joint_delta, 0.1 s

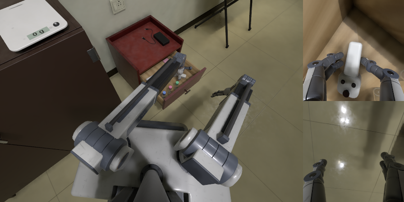R joints 37 73 98 0 -74 -94, 446 -468 64, 0 1 -100, 55 84 1, 126, tips 0 -75 146, 12 74 147, -12 74 147. L joints -27 73 262 7 -58 16, 676 -179 21, 18 -21 -96, -97 12 -21, 41, tips 0 27 144, 12 -32 146, -12 -32 147. Torso joints 165. Camera 21 5 894, 41 4 -91, 9 -100 0

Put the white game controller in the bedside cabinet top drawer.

L499497500500502500514t500514502i500500500m500500500
